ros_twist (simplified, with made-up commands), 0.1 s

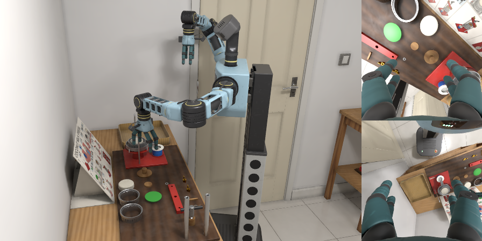R 281 -130 526, 0 0 -100, 0 100 0, 112, tips 19 -66 131, 19 66 131, -19 66 131, -19 -66 131. L 432 302 215, 0 -1 -100, 83 -55 1, 96, tips 19 56 131, 19 -56 131, -19 -55 131, -19 55 131. Base. Camera 87 1698 967, 11 -91 -40, -99 -13 1

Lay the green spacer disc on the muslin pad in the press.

right_twist: {linear: {x: 0.000, y: 0.000, z: 0.000}, angular: {x: 0.00, y: 0.00, z: 0.00}}
right_gripper: {position: 0.112}
right_thumb: {thumb_x: 0.000, thumb_y: 0.000, thumb_z: 0.000}
right_index: {index_x: 0.000, index_y: 0.000, index_z: 0.000}
right_middle: {middle_x: 0.000, middle_y: 0.000, middle_z: 0.000}
right_ring: {ring_x: 0.000, ring_y: 0.000, ring_z: 0.000}
left_twist: {linear: {x: -0.083, y: 0.168, z: -0.207}, angular: {x: -0.03, y: 0.00, z: -0.13}}
left_gripper: {position: 0.096}
left_thumb: {thumb_x: 0.000, thumb_y: 0.000, thumb_z: 0.000}
left_index: {index_x: 0.000, index_y: 0.000, index_z: 0.000}
left_middle: {middle_x: 0.000, middle_y: 0.000, middle_z: 0.000}
left_ring: {ring_x: 0.000, ring_y: 0.000, ring_z: 0.000}
cmd_vel: {linear: {x: 0.000, y: 0.000}, angular: {z: 0.00}}
